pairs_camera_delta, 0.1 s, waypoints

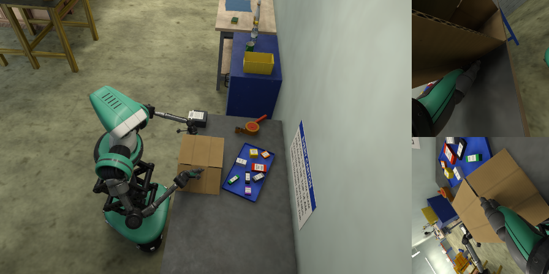R -74 145 1791, 8 -82 57, 39 55 74, 24, tips 56 104 74, 27 143 97, 10 142 112, -18 145 97, -40 123 85. L -71 107 2148, 12 72 68, -31 -63 71, 29, tips 55 -104 74, 28 -143 98, 4 -153 102, -17 -145 97, -39 -121 88. Base. Camera 2457, 3 -65 -76

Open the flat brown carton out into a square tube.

R: position x=+2 y=-4 z=+14 rotation rx=+2.6 ry=-1.9 rz=-0.4 grip=+7 thumb thumb_x=+0 thumb_y=+0 thumb_z=+0 index index_x=+0 index_y=+0 index_z=+0 middle middle_x=-7 middle_y=+14 middle_z=-13 ring ring_x=+0 ring_y=+0 ring_z=+0 little little_x=+0 little_y=+0 little_z=+0 | L: position x=+2 y=+1 z=+2 rotation rx=+0.0 ry=+0.8 rz=+0.6 grip=+1 thumb thumb_x=+0 thumb_y=+0 thumb_z=+0 index index_x=+1 index_y=-1 index_z=-2 middle middle_x=+1 middle_y=-4 middle_z=-5 ring ring_x=+0 ring_y=+2 ring_z=+2 little little_x=-1 little_y=-2 little_z=-3 | base forward=+0 left=+0 turn_left=+0.0
